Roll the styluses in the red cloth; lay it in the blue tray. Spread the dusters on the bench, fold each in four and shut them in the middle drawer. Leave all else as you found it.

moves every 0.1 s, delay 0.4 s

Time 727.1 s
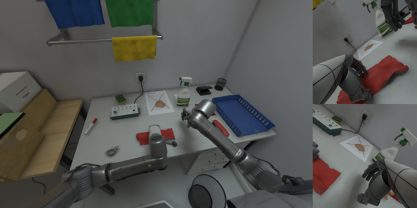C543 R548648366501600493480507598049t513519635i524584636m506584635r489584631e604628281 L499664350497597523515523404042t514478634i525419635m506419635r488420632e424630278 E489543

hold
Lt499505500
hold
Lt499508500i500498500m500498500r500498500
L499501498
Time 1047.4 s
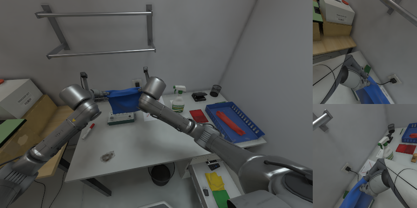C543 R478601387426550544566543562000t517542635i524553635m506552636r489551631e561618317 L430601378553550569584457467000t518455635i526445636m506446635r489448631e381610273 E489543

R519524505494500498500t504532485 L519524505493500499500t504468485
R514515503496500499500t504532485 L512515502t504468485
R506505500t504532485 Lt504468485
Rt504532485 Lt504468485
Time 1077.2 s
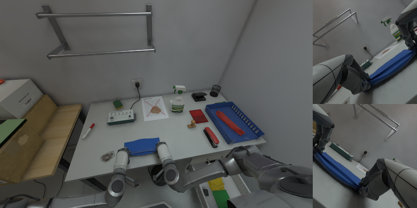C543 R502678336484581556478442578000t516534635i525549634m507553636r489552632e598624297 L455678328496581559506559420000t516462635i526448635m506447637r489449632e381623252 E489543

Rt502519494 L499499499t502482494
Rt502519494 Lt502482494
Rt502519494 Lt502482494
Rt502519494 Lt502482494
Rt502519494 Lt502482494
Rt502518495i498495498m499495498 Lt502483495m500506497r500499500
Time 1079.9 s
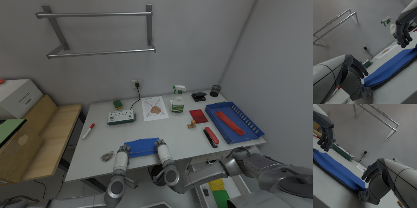C543 R502678335484581556478442578034t514525634i525576636m507576636r489576632e598624296 L455678327496581559506559419034t514475634i525425635m506424635r489423631e381623251 E489543

R501496496 L501496496499499500500
R502493492499500500500 L501493492
R502491490 L502492491498500500500
R502491490499500500500 L502491491e496497500
R501492491499500500500 L502491491499500500500e497497500
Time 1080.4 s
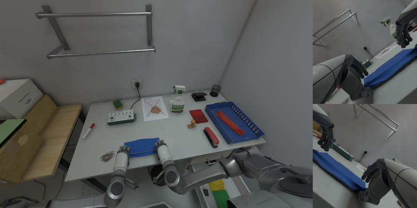C543 R502678334484581556478442578034t514525634i525576636m507576636r489576632e598624295 L455678326496581559506559419034t514475634i525425635m506424635r489423631e381623250 E489543

R502492492498500499500 L501492491499500500500e497498499
L501495494
hold
R500499499
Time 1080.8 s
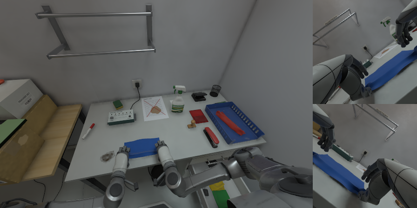C543 R503675331484582555478443579034t514525634i525576636m507576636r489576632e600624294 L456675323495582557506557418034t514475634i525425635m506424635r489423631e380623249 E489543

hold
R500498499t500499501i500502500m500502500r500502500 L500498499499500500500
R499491499498498499500t500498500i500503500m500503500r500503500e502493507 L497487499497501500500
R499483500495497499500t500498500e505488512 L494476500495502500500
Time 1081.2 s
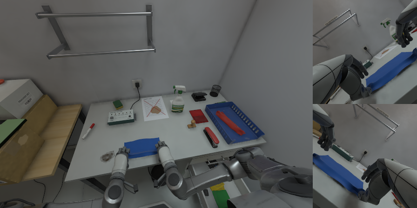C543 R504673329485583554478444580034t514525634i525576636m507576636r489576632e601624294 L456673321495583556506556418034t514475634i525425635m506424635r489423631e379622249 E489543

R499478501493496498500 L493469501493502499500
R499479501493496498500t500499500 L492469501493502498500
R496484503494492497500t499496500i500504500m500504500r500504500 L491470505497498494500e486484503
R494492505494487496500t499493500i500507500m500507500r500507500 L489472510501493488500e490489499
R492496507495484496500t499492500i500508500m500508500r500508500 L487473514503490484500e492492496
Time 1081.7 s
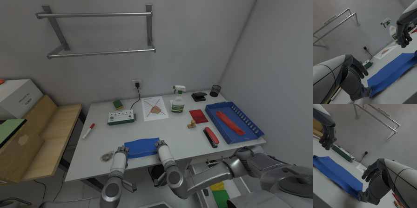C543 R503670329484585551476447581038t514524634i525578636m507578636r489579632e602622296 L455668321496585553505553415034t514475634i525425635m506424635r489423631e376620249 E489543

R492497507495484496500t499494500 L487474514503489484500e493494494
R491497507495484496500 L487474513504489485500e494495495
R491497507494483496500 L488473513504490484500
R491497507494483496500 L487474513504490484500
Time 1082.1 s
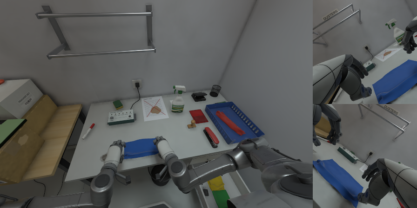C543 R502664330483590541464456582046t514520634i525582636m507582636r489583632e605615302 L452657323503588548512548413034t514475634i525425635m506424635r489423631e370613250 E489543

R491496507494483496500e499469524 L487473514503490484500
R491496507495484496500e497470524 L488474513503489484500
R491496507495484496500e495471522 L488474513504489484500
R491497507494484496500e493471521 L488474513504489485500
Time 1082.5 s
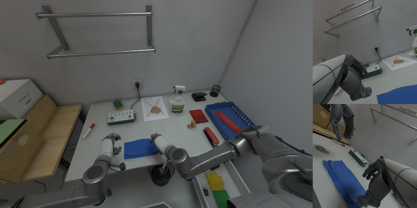C543 R498664333481594530444465575057t513514634i525587636m507587636r489588632e606604311 L447646329515583553535546418034t514475634i525425635m506424635r489423631e368611248 E489543

R491497507494483496500e491470521 L488473514504490485500
R490500505496483496500e486473521 L491472515504490484500
R489503503498484496500e482478520 L493471516503490484500
R488505502499484496500 L495470516503489484500
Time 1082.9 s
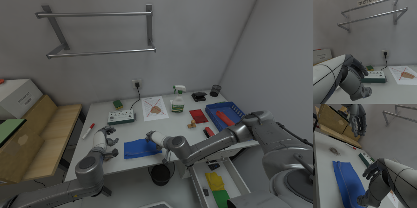C543 R494663335481596518426474562057t513514634i525587636m507587636r489588632e605593320 L442635335526576559557538427034t514475634i525425635m506424635r489423631e366610246 E489543

R488506502499483496500 L496470517503489485500e510506516
R488506502499483495500 L496470517504489485500e511505517
R488506501499483495500 L496470517504490484500e512505518
R488506501499483495500 L495470516504490484500e514507517
